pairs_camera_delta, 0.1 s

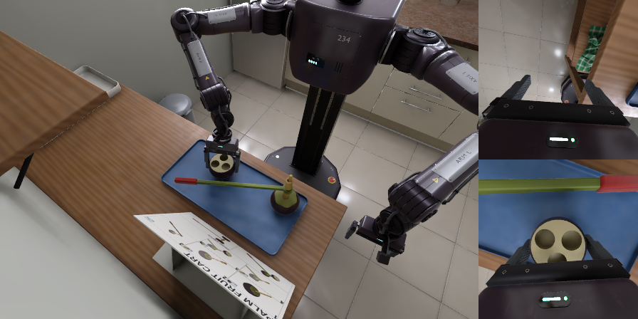R -65 27 1005, -4 81 58, -98 -14 14, 103. L 394 260 809, 3 57 82, -86 -40 31, 110. Base. Camera 881, -3 -58 -82

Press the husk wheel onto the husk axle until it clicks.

R: position x=+2 y=-30 z=-45 rotation rx=-0.1 ry=-0.1 rz=+0.1 grip=-10 | L: position x=+0 y=-1 z=+0 rotation rx=+0.0 ry=-0.1 rz=+0.1 | base forward=+0 left=+0 turn_left=+0.0
